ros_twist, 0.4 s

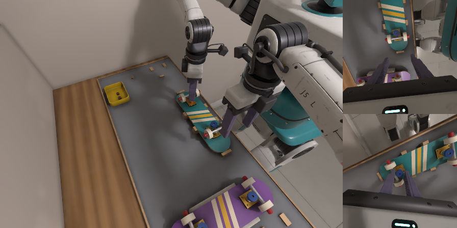R 333 -132 92, 0 0 -100, 44 90 0, 29. L 306 105 172, 0 0 -100, -100 -10 0, 70. Base. Camera 564 297 588, -19 -58 -79, -94 34 -2

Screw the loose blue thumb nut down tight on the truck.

right_twist: {linear: {x: 0.000, y: 0.000, z: 0.020}, angular: {x: 0.00, y: 0.00, z: 1.79}}
right_gripper: {position: 0.029}
left_twist: {linear: {x: 0.000, y: 0.000, z: 0.000}, angular: {x: 0.00, y: 0.00, z: 0.00}}
left_gripper: {position: 0.070}
cmd_vel: {linear: {x: 0.000, y: 0.000}, angular: {z: 0.000}}
